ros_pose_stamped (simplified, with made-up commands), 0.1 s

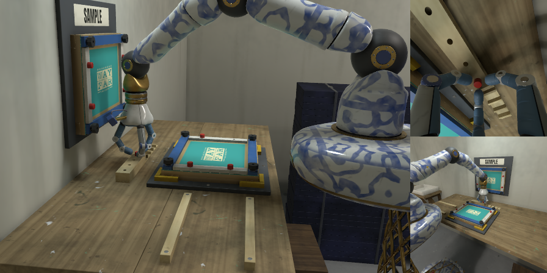R 636 -125 29, 0 0 -100, 52 -86 0, 26, tips 0 -21 133, 18 11 133, -18 11 132. Base. Camera 327 920 384, 11 -96 -27, -99 -12 3
pose: {position: {x: 0.6359, y: -0.1252, z: 0.0286}, orientation: {x: 0.964, y: 0.268, z: -0.001, w: 0.002}}
gripper: {position: 0.0260}
thumb: {thumb_x: 0.0000, thumb_y: -0.0212, thumb_z: 0.1325}
index: {index_x: 0.0179, index_y: 0.0105, index_z: 0.1329}
middle: {middle_x: -0.0181, middle_y: 0.0107, middle_z: 0.1324}
base: {forward: 0.0000, left: 0.0000, turn_left: 0.000}

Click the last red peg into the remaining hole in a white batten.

pose: {position: {x: 0.6360, y: -0.1251, z: 0.0284}, orientation: {x: 0.964, y: 0.268, z: -0.001, w: 0.002}}
gripper: {position: 0.0195}
thumb: {thumb_x: 0.0000, thumb_y: -0.0167, thumb_z: 0.1325}
index: {index_x: 0.0139, index_y: 0.0081, index_z: 0.1329}
middle: {middle_x: -0.0151, middle_y: 0.0087, middle_z: 0.1324}
base: {forward: 0.0000, left: 0.0001, turn_left: 0.000}
